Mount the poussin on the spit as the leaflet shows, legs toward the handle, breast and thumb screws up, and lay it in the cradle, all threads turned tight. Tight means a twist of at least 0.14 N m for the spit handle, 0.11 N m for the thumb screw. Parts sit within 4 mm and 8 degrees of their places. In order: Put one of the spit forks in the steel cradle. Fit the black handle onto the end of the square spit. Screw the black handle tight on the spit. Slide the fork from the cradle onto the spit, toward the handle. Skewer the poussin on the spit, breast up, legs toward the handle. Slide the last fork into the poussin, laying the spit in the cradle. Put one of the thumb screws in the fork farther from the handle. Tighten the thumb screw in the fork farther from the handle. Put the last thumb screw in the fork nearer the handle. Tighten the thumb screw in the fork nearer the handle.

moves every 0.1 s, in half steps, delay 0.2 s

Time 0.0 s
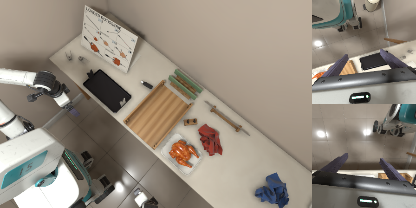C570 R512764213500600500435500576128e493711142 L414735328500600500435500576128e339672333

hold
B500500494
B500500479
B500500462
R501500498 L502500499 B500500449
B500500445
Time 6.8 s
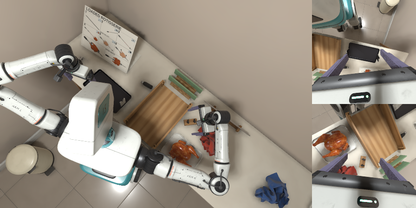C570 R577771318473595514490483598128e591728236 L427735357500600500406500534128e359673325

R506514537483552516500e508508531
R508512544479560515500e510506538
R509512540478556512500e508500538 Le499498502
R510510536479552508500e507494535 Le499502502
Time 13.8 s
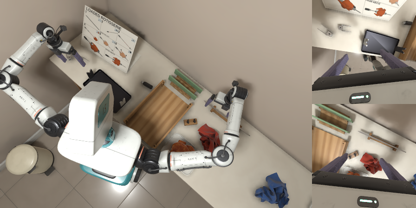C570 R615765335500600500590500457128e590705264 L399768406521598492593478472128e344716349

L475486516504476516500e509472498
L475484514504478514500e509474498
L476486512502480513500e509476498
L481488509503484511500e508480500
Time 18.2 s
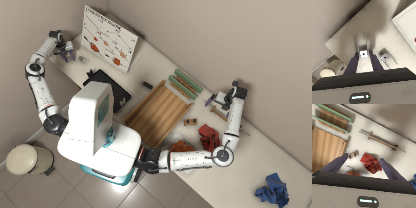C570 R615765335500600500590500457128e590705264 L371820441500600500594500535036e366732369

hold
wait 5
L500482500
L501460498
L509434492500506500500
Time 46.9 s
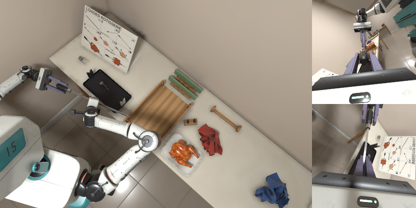C570 R429772349476574563531445577007e513704280 L391772364591496460467549420039e298753326

L501500498407504540500
L500500500400504542500
L500500500398504543500e502480507
L500500500398504543500
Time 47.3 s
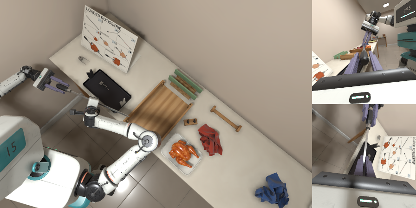C570 R429772349476574563531445577007e513704280 L391772364591496460460494409039e298750327

L500498500400504544500
L500500500398504543500
L500500500398504543500e503480505
L500500500398504543500
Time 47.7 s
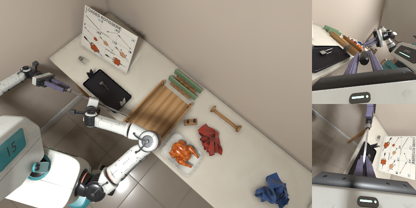C570 R429772349476574563531445577007e513704280 L391772364591496460472421445039e299747328

L500500500398504543500
L500500500397506545500e507482506
L500498500398506543500
L500500500400504544500e508478509
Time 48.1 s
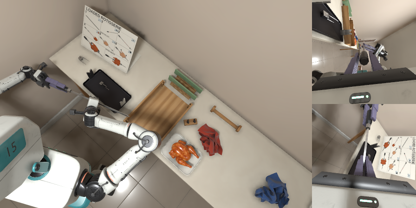C570 R429772349476574563531445577007e513704280 L391772364592496460503402519039e299743330

L501502498400504544500
L500500500398504543500
L500500500398504543500
L500500500398504543500
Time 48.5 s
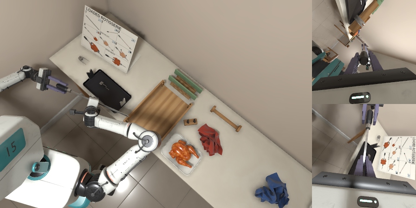C570 R429772349476574563531445577007e513704280 L391772364592496460532449580039e301739331

L500500500398506543500e504494501
L500500500398506543500
L500500500402504543500e498504499
L501498498419504535500
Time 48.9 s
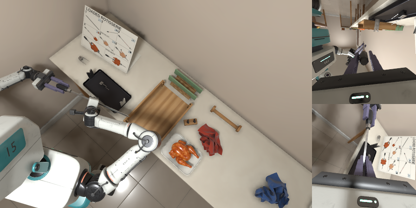C570 R429772349476574563531445577007e513704280 L391772364592496461539531587039e302736332

L499500498438504526461
L500500500465502515500
hold
hold
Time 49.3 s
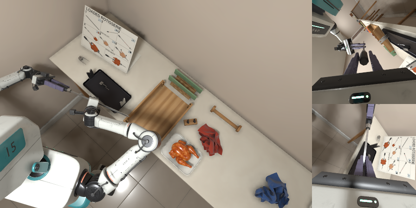C570 R429772349476574563531445577007e513704280 L391772364592496460525584549039e302736332

hold
hold
L500500500504500499500
L500500500526498491500
L500500500550498479500
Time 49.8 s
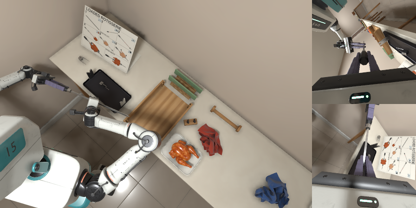C570 R429772349476574563531445577007e513704280 L391772364592496460523587544027e303736332

L500500500576496468500
L500500500595496461500
L500500500602496457500e493514494
L500500500603496455500
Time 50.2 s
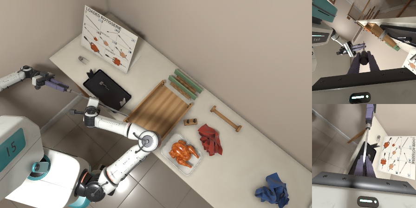C570 R429772349476574563531445577007e513704280 L391772364592496460534561572027e301738331

L500500500604496455500
L500500500604496455500
L501500498604496455500e494514492
L501500498604494457500
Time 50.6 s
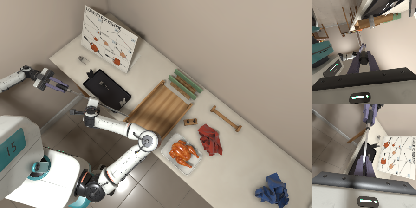C570 R429772349476574563531445577007e513704280 L391772364592496460538480590027e300742330

L500500500602496457500
L500502500604496455500e499516496
L500502500604496455500
L500500500604496457500
